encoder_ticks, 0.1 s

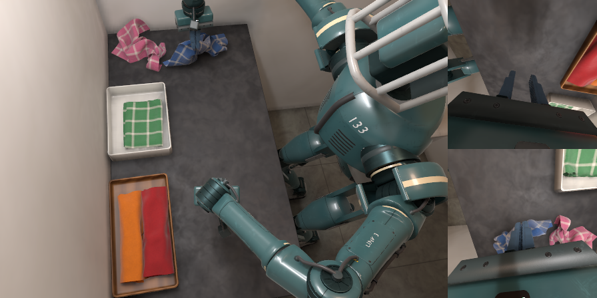R joints 71 76 -67 95 95 -92 -80, 430 -421 159, 0 16 -99, 99 13 2, 3. L joints 115 33 -126 102 -55 58 132, 425 104 143, -15 -26 -95, 98 -16 -12, 30. Torso joints 325. Camera 511 372 1063, -12 -40 -91, -99 15 6
2856,2917,1291,3128,3129,997,1140,3,3353,2423,615,3214,1425,2710,3554,30,325

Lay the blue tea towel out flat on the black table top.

2874,2914,1309,3124,3152,969,1157,6,3353,2423,615,3213,1425,2710,3554,30,325
